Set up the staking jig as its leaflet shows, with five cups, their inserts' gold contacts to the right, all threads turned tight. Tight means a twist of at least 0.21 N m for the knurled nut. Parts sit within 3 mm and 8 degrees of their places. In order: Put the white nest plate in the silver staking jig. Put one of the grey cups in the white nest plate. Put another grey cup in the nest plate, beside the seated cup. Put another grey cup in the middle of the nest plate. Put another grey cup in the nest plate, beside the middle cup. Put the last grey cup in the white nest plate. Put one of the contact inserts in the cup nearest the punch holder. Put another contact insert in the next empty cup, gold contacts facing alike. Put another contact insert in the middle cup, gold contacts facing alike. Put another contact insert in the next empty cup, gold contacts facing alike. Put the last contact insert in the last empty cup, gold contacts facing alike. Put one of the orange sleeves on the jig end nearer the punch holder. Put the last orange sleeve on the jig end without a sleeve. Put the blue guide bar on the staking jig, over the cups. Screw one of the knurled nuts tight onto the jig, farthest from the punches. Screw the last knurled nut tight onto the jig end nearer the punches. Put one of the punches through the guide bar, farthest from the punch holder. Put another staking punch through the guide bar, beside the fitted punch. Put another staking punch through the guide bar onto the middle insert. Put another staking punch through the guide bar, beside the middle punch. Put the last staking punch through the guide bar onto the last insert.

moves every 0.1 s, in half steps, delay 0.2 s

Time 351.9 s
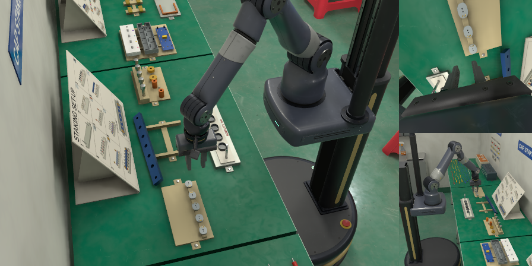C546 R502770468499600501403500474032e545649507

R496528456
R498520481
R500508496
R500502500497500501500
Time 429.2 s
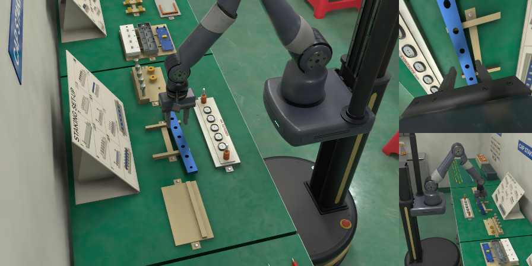C546 R486773523499600500405499469048e534645535

R502500501
hold
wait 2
R502502495
R504508486
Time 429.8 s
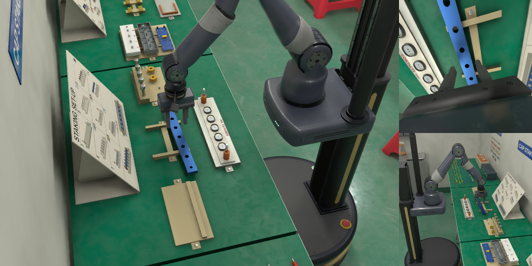C546 R486773523500600500405500469048e534645535

R508516473501502498500
R511520466
R511524472
R508524482
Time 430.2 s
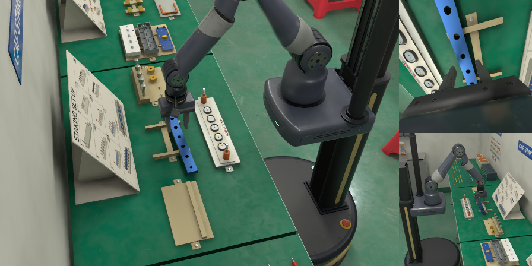C546 R487776518501600500405501469048e532647532

R504522491
R501518498
R502510501
R502504501
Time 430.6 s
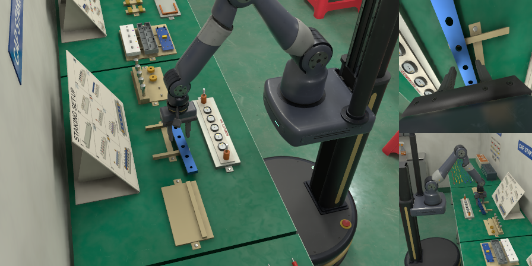C546 R488781515501600500405501469048e530650529

hold
hold
R502500501500500500460
R502500501500500500460
R501498503499500502460
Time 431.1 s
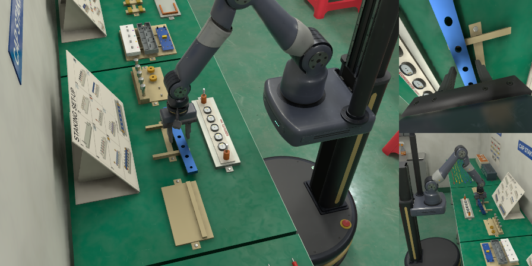C546 R488782515501600500405501469048e529650529

R501498503499500502461
R502498501500500500500
hold
hold
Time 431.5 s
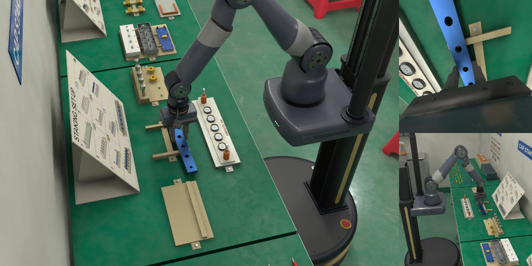C546 R488782515500600500405500469032e530650529

hold
R502484501
R503466503
R508442506
R518422508
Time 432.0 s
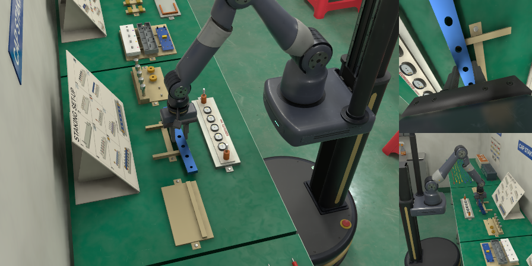C546 R488780515500600500405500469032e531648530

R536422517500502500500
R556438526500504500500
R573460533500506500500
R580482537500506500500
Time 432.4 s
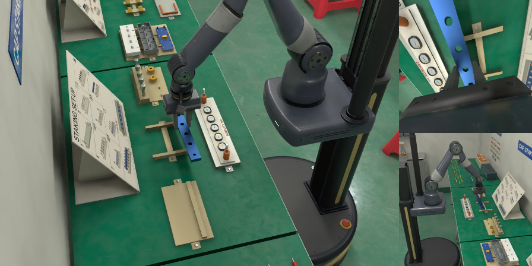C546 R494765518500600500404500470032e545637535

R565496530
R545502521500502500500
R525502512
R513500506
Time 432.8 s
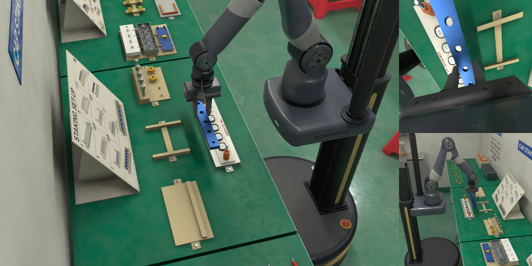C546 R509762525500600500404500474032e554632538

hold
hold
hold
hold
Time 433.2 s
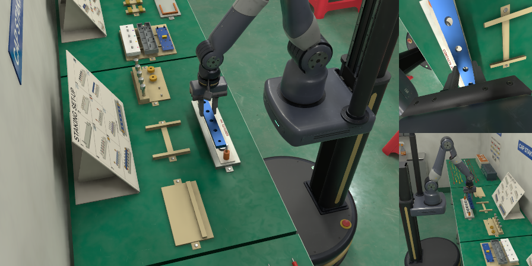C546 R511763526500600500403500474032e555632539

hold
R499498502
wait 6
R514502504
R525504507
R529504509498500499500
R527504508499500497500
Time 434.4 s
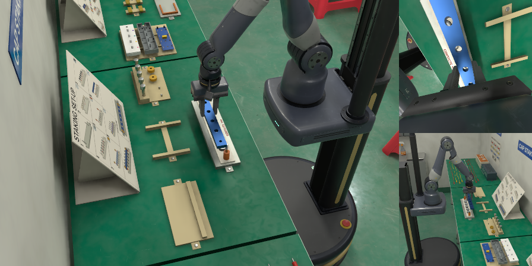C546 R514763526500600500403500474032e555631539

R517506506
R508510502
R502514501
R500516500
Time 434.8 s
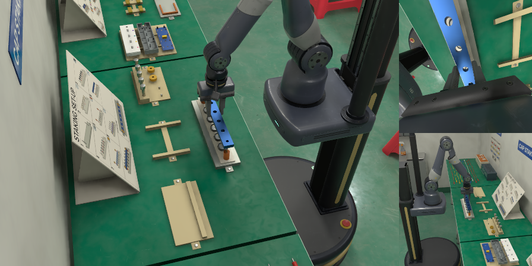C546 R518765527501600500403501474032e555631539

R501526503
R502534501
R500526500
R502514501
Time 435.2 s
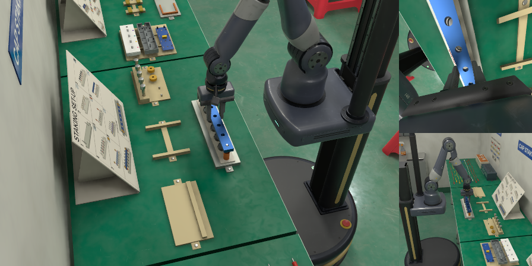C546 R518771527501600500403501474032e549634537

R502506501
R502502501
hold
hold
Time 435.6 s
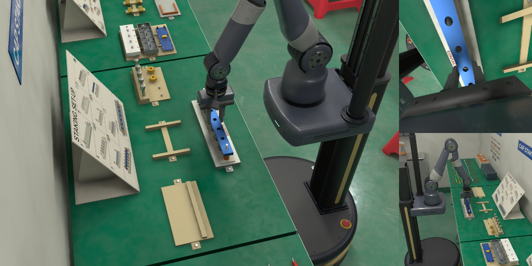C546 R518773527501600500403501474032e547635537

R502504501500500500512
hold
hold
hold
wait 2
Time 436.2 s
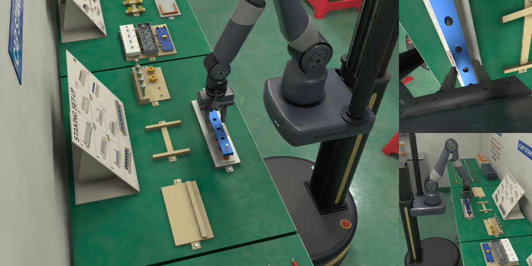C546 R518774527501600500403501474044e547636536

R499480502
R498462504
R492452512500502500500
R483452523500506500497
R464466545500512500500
